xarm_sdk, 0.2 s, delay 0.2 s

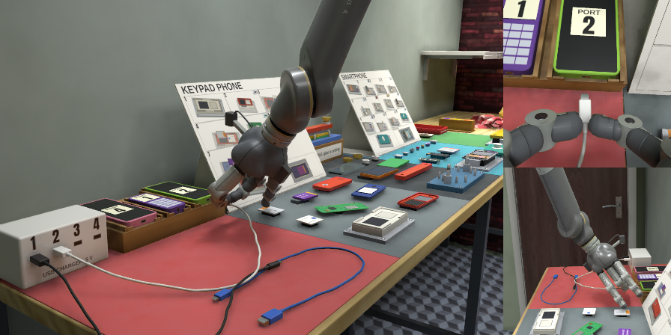R 696 -80 873, 61 1 -79, 3 -100 1, 5, tips 0 -16 159, 30 97 175, 0 12 161, -30 101 174. Camera 52 652 1161, 61 -76 -22, -78 -62 1
arm.set_servo_cartesian([695.6, -80.4, 872.7, 179.6, -37.9, 1.9])
arm.set_gripper_position(26)
arm.move_thumb(0.0, -16.5, 158.5)
arm.move_index(30.3, 96.9, 175.4)
arm.move_middle(0.0, 11.5, 160.7)
arm.move_ring(-30.3, 101.0, 173.8)

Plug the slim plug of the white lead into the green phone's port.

arm.set_servo_cartesian([697.9, -80.0, 873.1, 179.3, -38.1, 1.8])
arm.set_gripper_position(0)
arm.move_thumb(0.0, -8.0, 153.0)
arm.move_index(30.3, 95.8, 175.9)
arm.move_middle(0.0, -2.0, 153.2)
arm.move_ring(-30.3, 94.4, 175.8)
